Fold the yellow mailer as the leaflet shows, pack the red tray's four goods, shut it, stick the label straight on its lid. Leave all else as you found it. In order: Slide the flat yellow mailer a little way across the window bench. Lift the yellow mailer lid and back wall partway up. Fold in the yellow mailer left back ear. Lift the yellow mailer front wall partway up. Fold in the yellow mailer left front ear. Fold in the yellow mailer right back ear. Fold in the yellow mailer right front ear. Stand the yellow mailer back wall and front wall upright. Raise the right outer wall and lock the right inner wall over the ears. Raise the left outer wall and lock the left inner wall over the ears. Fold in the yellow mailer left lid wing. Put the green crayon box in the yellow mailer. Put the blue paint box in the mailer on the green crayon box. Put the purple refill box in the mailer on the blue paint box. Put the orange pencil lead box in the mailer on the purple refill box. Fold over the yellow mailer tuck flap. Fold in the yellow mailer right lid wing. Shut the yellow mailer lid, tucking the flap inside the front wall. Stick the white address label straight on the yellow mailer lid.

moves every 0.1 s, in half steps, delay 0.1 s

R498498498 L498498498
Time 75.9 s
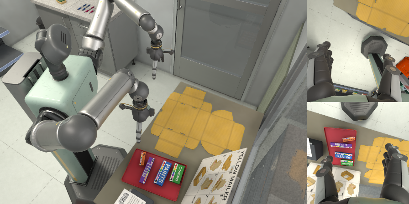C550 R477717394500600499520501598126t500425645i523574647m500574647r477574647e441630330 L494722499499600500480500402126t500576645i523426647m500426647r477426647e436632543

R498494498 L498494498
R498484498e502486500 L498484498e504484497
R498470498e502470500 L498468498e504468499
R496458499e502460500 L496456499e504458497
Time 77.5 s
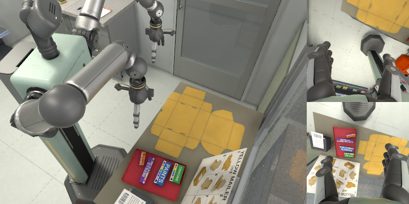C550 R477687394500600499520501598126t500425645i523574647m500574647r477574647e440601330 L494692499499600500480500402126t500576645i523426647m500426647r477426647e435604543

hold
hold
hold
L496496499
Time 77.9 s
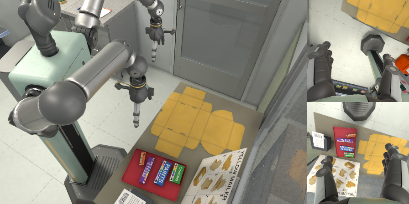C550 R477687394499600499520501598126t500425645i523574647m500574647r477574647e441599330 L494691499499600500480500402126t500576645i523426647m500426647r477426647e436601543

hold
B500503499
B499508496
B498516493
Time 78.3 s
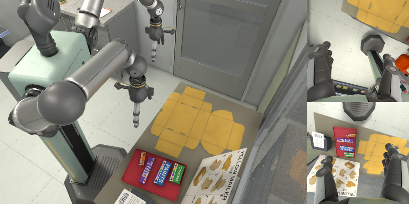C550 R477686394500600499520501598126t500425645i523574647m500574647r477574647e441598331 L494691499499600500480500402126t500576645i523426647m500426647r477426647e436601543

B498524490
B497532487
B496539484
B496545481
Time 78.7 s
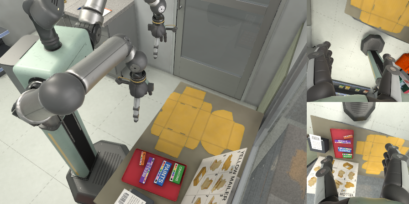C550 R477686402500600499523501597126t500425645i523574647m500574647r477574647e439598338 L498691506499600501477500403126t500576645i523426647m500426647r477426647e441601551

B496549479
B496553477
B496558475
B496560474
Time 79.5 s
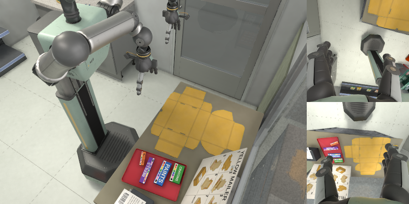C550 R481686438499600499538501593126t500425645i523574647m500574647r477574647e434598379 L518691538499600500463500407126t500576645i523426647m500426647r477426647e467601589

B495561474
B495557476
B495554477
B496549479
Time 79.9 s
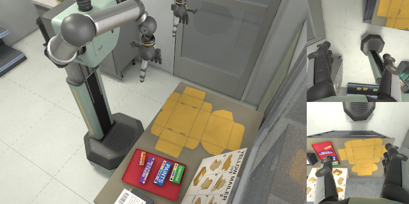C550 R486686457499600499545501589126t500425645i523574647m500574647r477574647e434599402 L530691554499600500455500410126t500576645i523426647m500426647r477426647e483601609

B496544481
B497538484
B497532486
R495498497 B498524489
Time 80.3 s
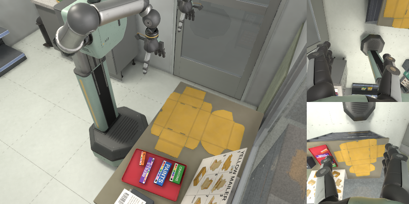C550 R490686469499600499550501587126t500425645i523574647m500574647r477574647e434599419 L539691564499600500450500413126t500576645i523426647m500426647r477426647e497601622

B498516493
B499509496
hold
hold
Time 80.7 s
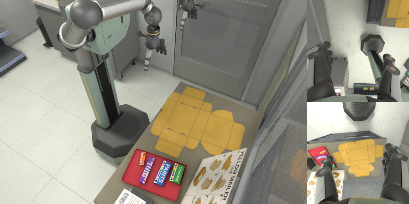C550 R491686473499600499551501586126t500425645i523574647m500574647r477574647e435599425 L542691567499600500449500414126t500576645i523426647m500426647r477426647e502601627

hold
hold
hold
hold
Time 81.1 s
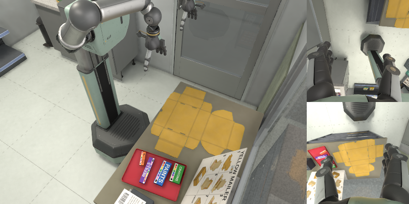C550 R491686473499600499551501586126t500425645i523574647m500574647r477574647e435598425 L542691566499600501449500414126t500576645i523426647m500426647r477426647e502601627

hold
hold
hold
hold
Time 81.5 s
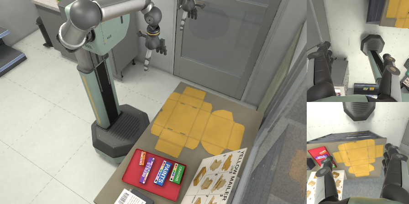C550 R491686473499600499551501586126t500425645i523574647m500574647r477574647e435598426 L542691566499600501449500414126t500576645i523426647m500426647r477426647e502601628

L500498502498496500500
L505500505496488499500
L510502508493480497500e497512515
L515504511489474498500e494516522
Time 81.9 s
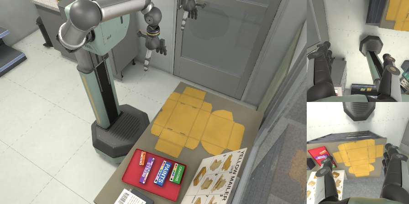C550 R491686473499600499551501586126t500425645i523574647m500574647r477574647e435598426 L543691567500600498454498411126t500576645i523426647m500426647r477426647e502602629

L519506513485466499500e493524528
L523510514484458499500e495534534
L526516515482450502500e494542540
L529522514478444502500e494550542
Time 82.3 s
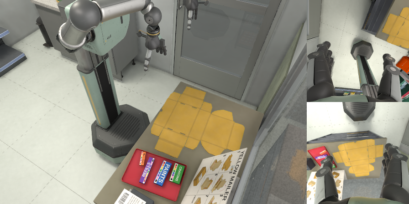C550 R491686473499600499551501586126t500425645i523574647m500574647r477574647e435598426 L549694570502599487481488403126t500576645i523426647m500426647r477426647e500608636

L533526512475440505500e494558542
L532534508473436509500e498566541
L533542500470432514500e503574536
L533548491469430518500e506582531
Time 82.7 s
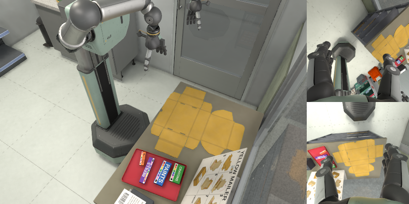C550 R491686473499600499551501586126t500425645i523574647m500574647r477574647e435598425 L556701572506595470529470409126t500576645i523426647m500426647r477426647e499621645

L531554482470432522500e513590524
L528560466469432527500e519596514
L527564450469432531500e526596505
L521568434471434537500e535596491
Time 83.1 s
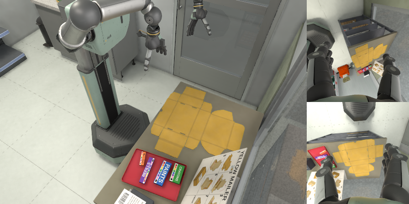C550 R491686473499600499551501586126t500425645i523574647m500574647r477574647e435598425 L564714566509587452575462446126t500576645i523426647m500426647r477426647e501640651

L518568419473438540500e538596478
L514562405475442540500e548590466
L507558393478446541500e552578453
L501552384482450540500e556566442
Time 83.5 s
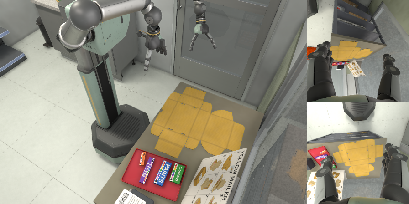C550 R491686473499600499551501586126t500425645i523574647m500574647r477574647e435598425 L568729547509580440598484493126t500576645i523426647m500426647r477426647e510661646

L496546378486454540500e556554434
L490540378489458539500e558538425
L485534376493462536500e557528419
L483526385496464531500e553518418
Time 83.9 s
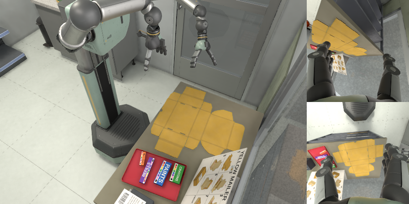C550 R491686473499600499551501586126t500425645i523574647m500574647r477574647e435598425 L567740519507576435595515527126t500576645i523426647m500426647r477426647e522673631

L480522390498466529500e550508414
L484516401501468524500e544498416
R496498501 L486512409502470520500e540486416
L487508423503474514500e534480424
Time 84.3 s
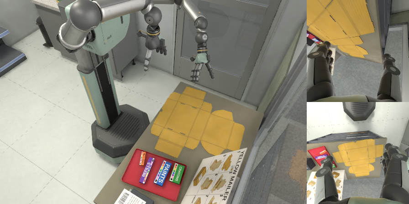C550 R491686473499600499551501586126t500425645i523574647m500574647r477574647e435598426 L564745496507577437580533549126t500576645i523426647m500426647r477426647e533675613

L491504433502474512500e529474429
L495502444504476507500e523474432
L499498453503480505500e518474439
L500498461501482504500e514476446
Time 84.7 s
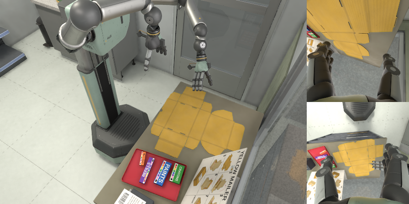C550 R491686473499600499551501586126t500425645i523574647m500574647r477574647e435598426 L564746482513579440567537564126t500576645i523426647m500426647r477426647e540669597

L502496469500484502500e510478457
L502496479502488500500e507480464
L501496485502490500500e505486473
L500496490500494500500e503492483
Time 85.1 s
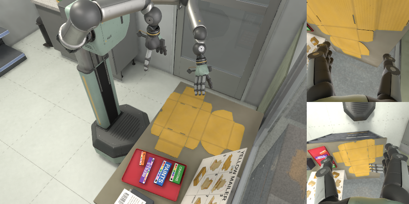C550 R491686473499600499551501586126t500425645i523574647m500574647r477574647e435598426 L565746476519580443559537572126t500576645i523426647m500426647r477426647e542664588

L499498496e502494487
Le501498494
hold
hold
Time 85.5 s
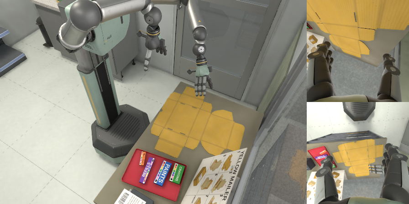C550 R491686473499600499551501586126t500425645i523574647m500574647r477574647e435598426 L565746475520580443557537573126t500576645i523426647m500426647r477426647e542662586

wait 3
L496498501
hold
L496496499
hold
hold
R507520476501498494500t500501500i500499500m500499500r500499500 L498522500500498500500t500498500i500502500m500502500r500502500
